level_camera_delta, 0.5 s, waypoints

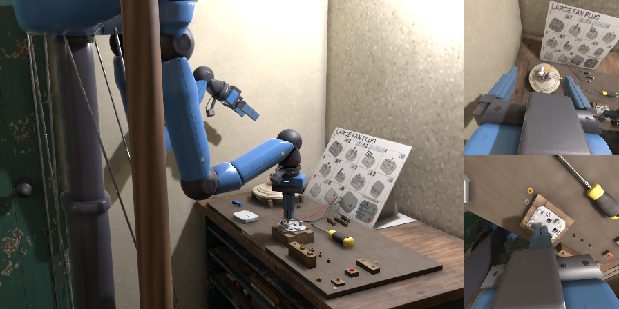R 161 538 1509, 0 100 1, 94 0 -35, 2. L 53 290 1890, 70 64 32, 41 0 -91, 94. Base. Camera 638, 0 23 97, 100 2 0

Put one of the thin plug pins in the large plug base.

R500514500500500500498 L500500500 B500500500
